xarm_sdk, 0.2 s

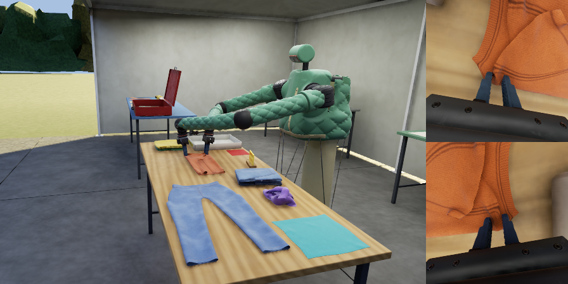R 715 -135 17, 14 8 -99, 1 -100 -8, 21. L 863 -135 16, -14 8 -99, 0 100 8, 20. Base. Camera 1311 1872 644, -30 -92 -25, -95 30 3
right.set_servo_cartesian([715.5, -135.1, 16.9, -175.2, -8.0, -0.4])
right.set_gripper_position(159)
left.set_servo_cartesian([862.8, -134.7, 16.4, 175.1, -7.9, -179.3])
left.set_gripper_position(156)
base.move(0.0, 0.0, 0.0)

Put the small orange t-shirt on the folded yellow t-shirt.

right.set_servo_cartesian([715.9, -132.4, 14.3, -175.2, -8.0, -0.4])
right.set_gripper_position(120)
left.set_servo_cartesian([862.7, -131.3, 14.6, 175.0, -7.9, -179.3])
left.set_gripper_position(125)
